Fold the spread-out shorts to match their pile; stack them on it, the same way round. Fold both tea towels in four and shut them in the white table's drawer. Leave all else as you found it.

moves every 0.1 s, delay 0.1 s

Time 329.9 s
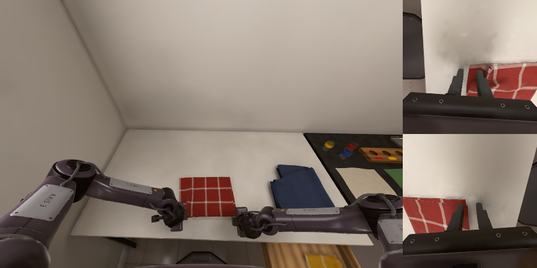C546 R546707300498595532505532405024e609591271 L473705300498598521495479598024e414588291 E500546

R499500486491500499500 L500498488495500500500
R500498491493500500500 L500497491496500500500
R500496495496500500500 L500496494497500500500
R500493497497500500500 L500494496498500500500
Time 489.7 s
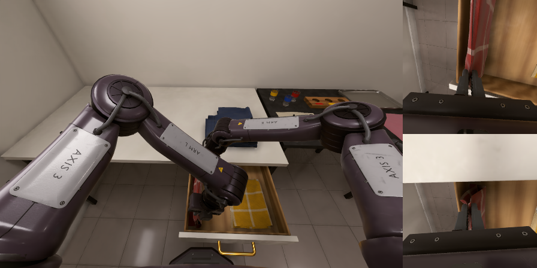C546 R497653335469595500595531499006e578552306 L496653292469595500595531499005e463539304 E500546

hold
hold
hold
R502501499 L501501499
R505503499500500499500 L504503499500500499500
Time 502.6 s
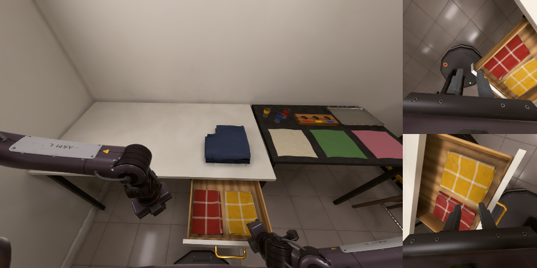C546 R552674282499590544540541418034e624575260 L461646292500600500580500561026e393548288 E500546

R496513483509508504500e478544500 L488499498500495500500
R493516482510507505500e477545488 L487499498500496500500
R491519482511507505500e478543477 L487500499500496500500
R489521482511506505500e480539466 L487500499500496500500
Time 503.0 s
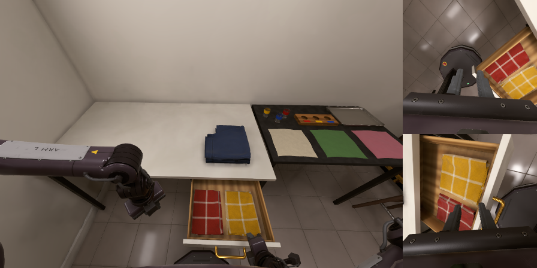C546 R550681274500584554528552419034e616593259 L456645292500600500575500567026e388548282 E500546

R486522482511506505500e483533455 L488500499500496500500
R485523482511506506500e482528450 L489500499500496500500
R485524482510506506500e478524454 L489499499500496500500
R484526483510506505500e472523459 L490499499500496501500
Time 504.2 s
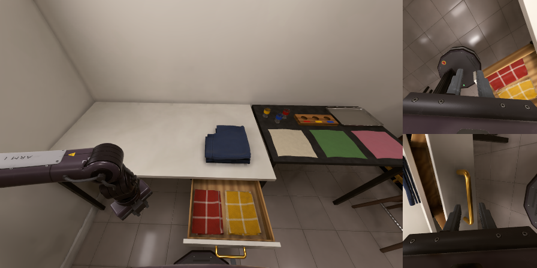C546 R534707258501559581499581441034e587620218 L446646292500600500564500577026e381549273 E500546

hold
hold
R501500499
R502501499 L502499499
hold
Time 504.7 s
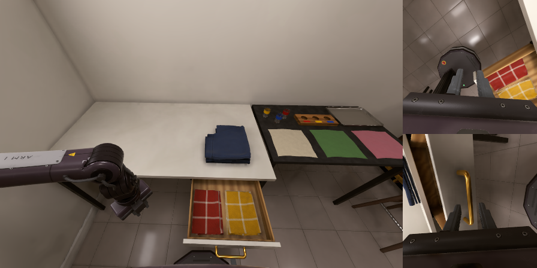C546 R535707258501559581499581441034e587620218 L446646292500600500564500577026e381549273 E500546

hold
hold
R500501502
R500504505e499500498
R501506509e498500495
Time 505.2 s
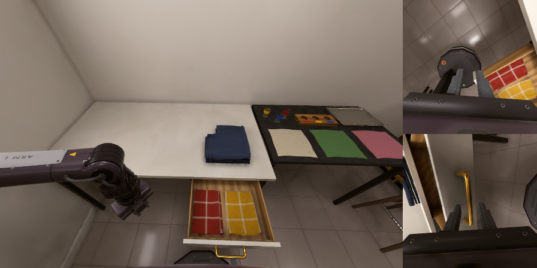C546 R535707258501559581499581441034e587620218 L446645292500600500564500577026e381549273 E500546

R501508510e498499495
R501509511e497500495
R501509511e496500495
R500507509e497500496
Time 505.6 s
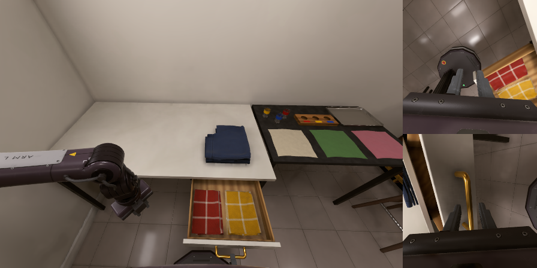C546 R535711263501559581499581441034e586620216 L446646292500600500564500577026e381549273 E500546

R500505506e498500497
hold
R501500500
hold
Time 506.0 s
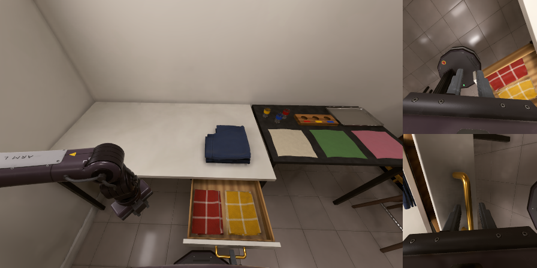C546 R535713266501559581499581441034e585620214 L446645292500600500564500577026e381549273 E500546

hold
R500500499500501500466
hold
R501499499500500500500
hold
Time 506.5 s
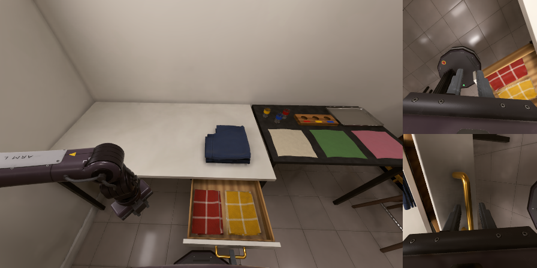C546 R535713266501559581499581441033e584620214 L446645292500600500564500577026e381549273 E500546

hold
R500501499
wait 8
R500501503
R500501508
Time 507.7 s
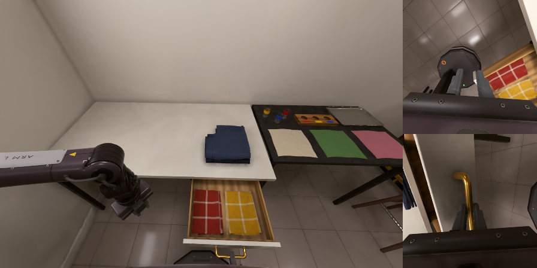C546 R535713266501559581499581441012e585620214 L446646292500600500564500577026e381549273 E500546

R500501515
R501501523
R501501526
R501501526
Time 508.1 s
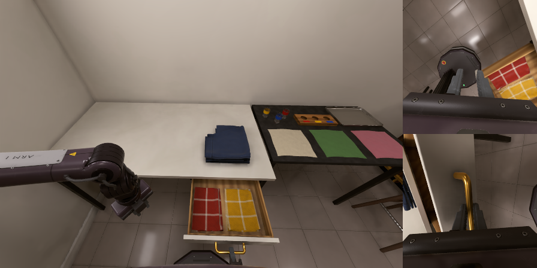C546 R535713272501559581499581441012e586620217 L446645293500600500564500577026e381549274 E500546

R500501526 L500500500
R500501526
R500501525
R500501525
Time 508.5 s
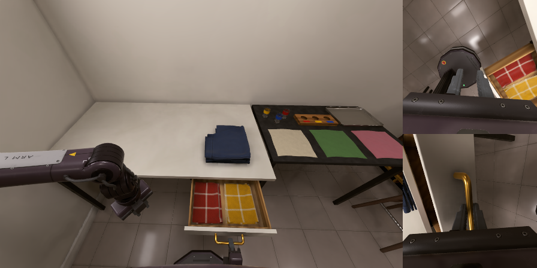C546 R535713280501559580499580441012e587620220 L446646293500600500564500577026e381549273 E500546

R500501526
R500501526
R500501526
R500501525
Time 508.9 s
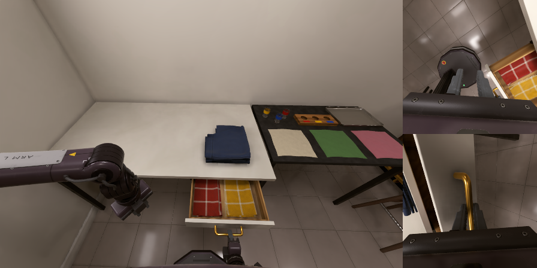C546 R535713289501559580499580441012e587621224 L446646293500600500564500577026e381549273 E500546

R500501525e499502514
R500501525e499502515
R500501525
R500501525
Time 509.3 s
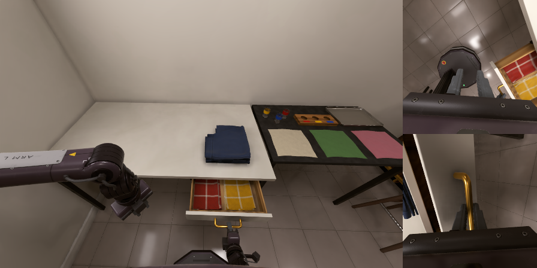C546 R535713297501559580499580441012e588621228 L446646293500600500564500577026e381549273 E500546

R500501525
R500501525
R500501524
R499501525
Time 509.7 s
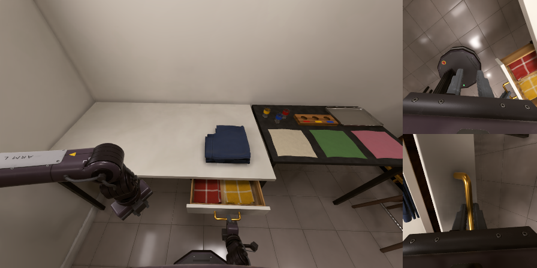C546 R536713305501559580499581441012e587622232 L446646293500600500564500577026e381549273 E500546

R499501525
R499501524
R499501524
R499501524
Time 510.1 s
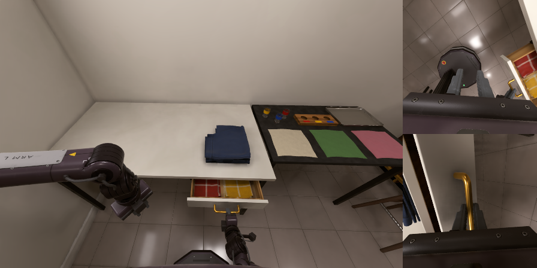C546 R536713314501559581499581441012e586622235 L446646293500600500564500577026e381549273 E500546

R499501524
R499501524
R499501524
R499501524
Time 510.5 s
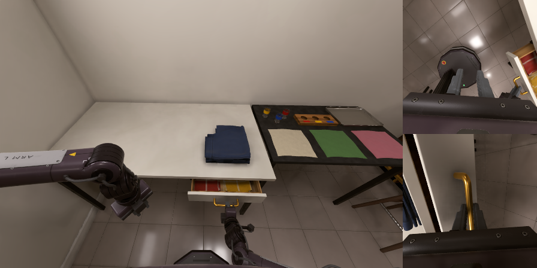C546 R536713322501559581499581441012e585622239 L446646293500600500564500577026e381549273 E500546

R499502524
R499502524
R499502523
R499502523
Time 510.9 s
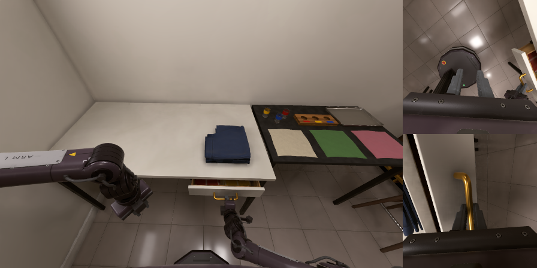C546 R536713331501559581499581441012e583623243 L446646293500600500564500577026e381549273 E500546

R499502523
R499502523
R498502519
R498502514
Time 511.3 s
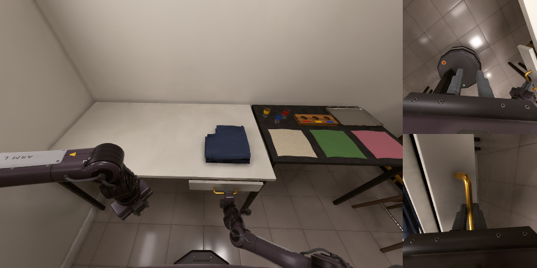C546 R536713339501559581499581441012e581623247 L446646293500600500564500577026e381549273 E500546

R498502509
hold
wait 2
R498502505
R498502507
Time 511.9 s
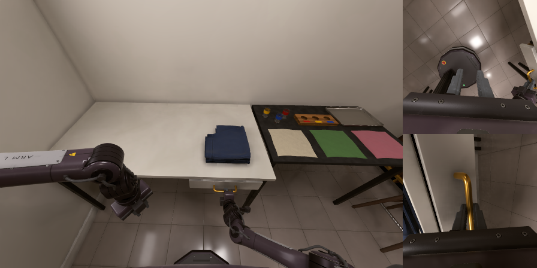C546 R536713341501559581499581441012e580623249 L446646292500600500564500577026e381549273 E500546

R498502509
R498502509
R498502510
R498502510
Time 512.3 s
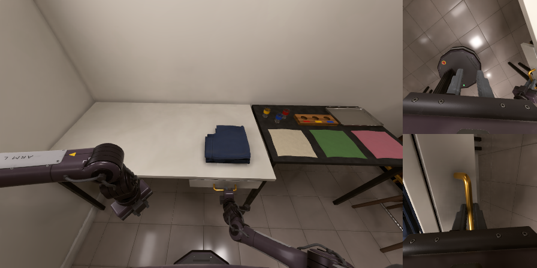C546 R536713343501559581499581441012e580623250 L446646293500600500564500577026e381549273 E500546

R498502509
R498502507
hold
hold
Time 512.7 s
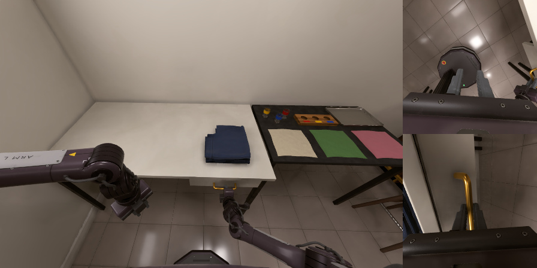C546 R536713344501559581499581441012e579623251 L446646293500600500564500577026e381549273 E500546

R498502504
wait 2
R498502506
R498502508
R498502509
R498502508
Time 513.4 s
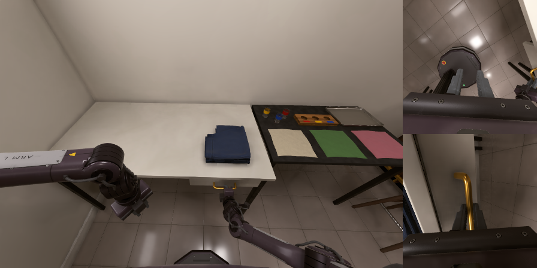C546 R536713345501559581499581441012e579623251 L446646293500600500564500577026e381549273 E500546

R498502507
hold
hold
R498502508
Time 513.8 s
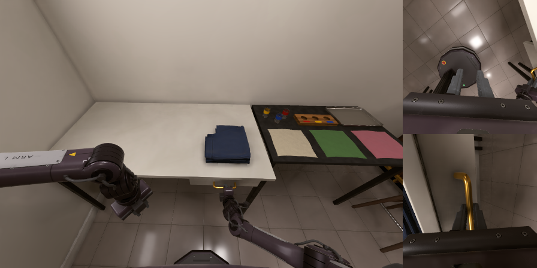C546 R536713346501559581499581441012e578623252 L446646293500600500564500577026e381549274 E500546

R498501510
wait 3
R498501508
R499500505e499499506
R499500502
